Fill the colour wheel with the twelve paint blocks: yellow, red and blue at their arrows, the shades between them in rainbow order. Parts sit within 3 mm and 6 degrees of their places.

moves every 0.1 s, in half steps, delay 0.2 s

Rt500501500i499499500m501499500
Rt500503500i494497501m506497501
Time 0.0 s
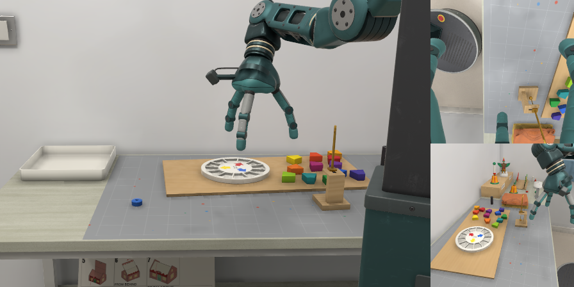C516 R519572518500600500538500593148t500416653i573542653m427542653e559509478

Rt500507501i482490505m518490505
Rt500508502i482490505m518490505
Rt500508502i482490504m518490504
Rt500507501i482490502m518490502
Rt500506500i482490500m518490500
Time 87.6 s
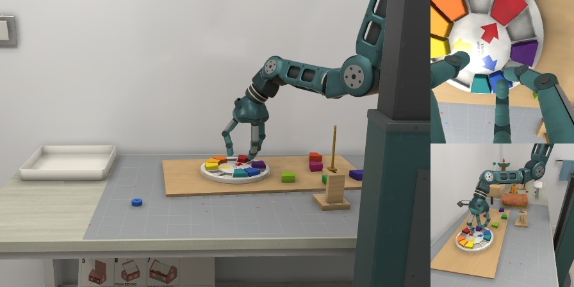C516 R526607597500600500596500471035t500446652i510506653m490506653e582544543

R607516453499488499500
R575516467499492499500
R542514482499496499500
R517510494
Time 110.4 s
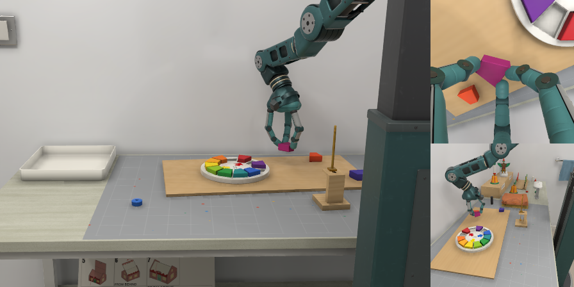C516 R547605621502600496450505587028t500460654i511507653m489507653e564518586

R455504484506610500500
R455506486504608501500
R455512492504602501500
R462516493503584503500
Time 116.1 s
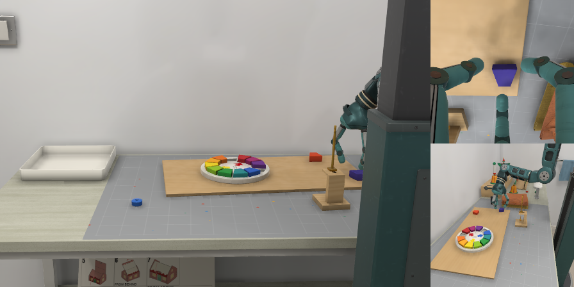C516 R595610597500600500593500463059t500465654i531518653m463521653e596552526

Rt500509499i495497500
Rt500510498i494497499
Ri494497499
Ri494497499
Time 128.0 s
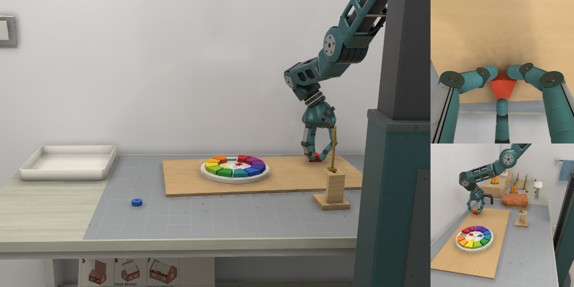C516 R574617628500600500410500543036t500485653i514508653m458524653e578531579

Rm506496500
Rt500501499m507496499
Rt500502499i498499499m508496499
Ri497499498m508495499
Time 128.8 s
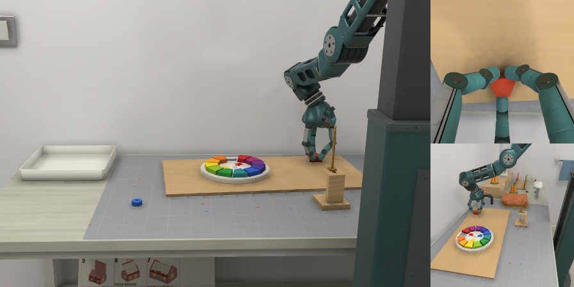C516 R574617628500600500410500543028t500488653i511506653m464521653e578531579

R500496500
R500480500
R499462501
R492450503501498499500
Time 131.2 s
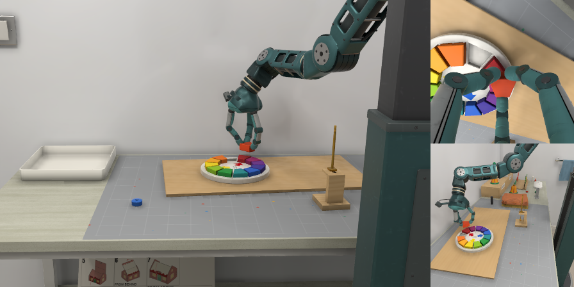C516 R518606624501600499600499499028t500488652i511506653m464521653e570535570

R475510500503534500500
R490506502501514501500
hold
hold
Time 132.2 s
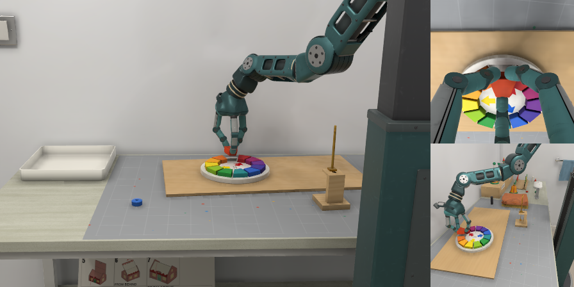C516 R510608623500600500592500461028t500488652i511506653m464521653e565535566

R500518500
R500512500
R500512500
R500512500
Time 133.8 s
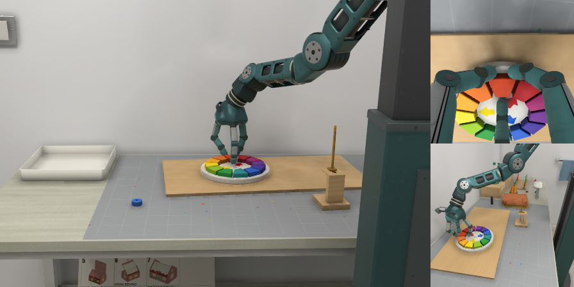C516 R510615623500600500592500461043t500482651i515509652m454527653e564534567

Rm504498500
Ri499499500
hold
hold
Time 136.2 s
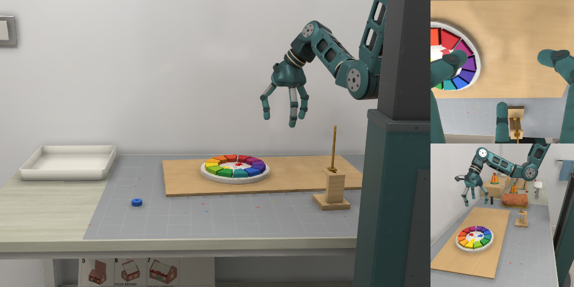C516 R549586617500600501592500461100t500442653i550529653m449529653e587547551

hold
hold
hold
hold
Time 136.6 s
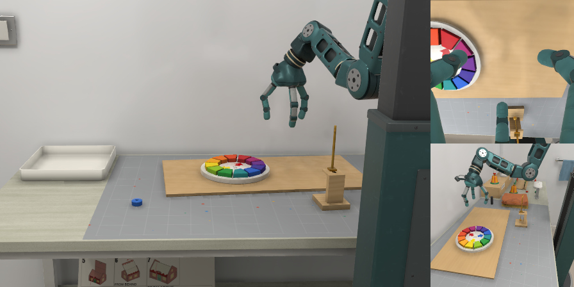C516 R549586617500600501592500461100t500442653i550529653m449529653e587547551

hold
hold
hold
hold
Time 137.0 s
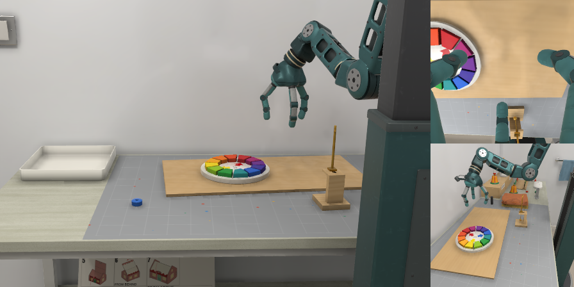C516 R549586617500600501592500461100t500442653i550529653m449529653e587547551

done
